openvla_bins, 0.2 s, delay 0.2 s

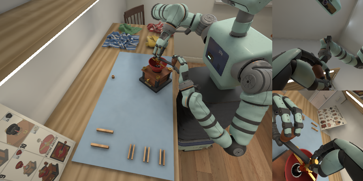R 118 -179 679, -7 64 76, -70 51 -50, 9, tips 13 28 104, 20 50 105, 4 50 105. L 187 -141 642, -39 -64 66, 7 70 71, 35, tips 13 -13 104, 20 -58 105, 5 -63 106. Camera 594, 0 -66 -76

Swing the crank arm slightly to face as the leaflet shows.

128 128 128 128 128 128 50 128 126 128 128 130 128 128 129 128 128 128 128 128 128 128 62 128 128 128 128 128 128 128 128 128
